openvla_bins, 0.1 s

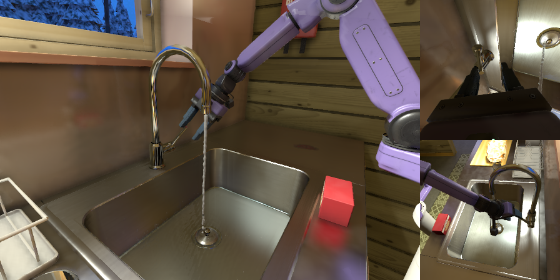R -61 -31 641, -61 74 28, 69 67 -27, 50. Camera 1215, 3 -94 -33

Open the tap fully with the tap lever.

132 118 127 127 129 127 245
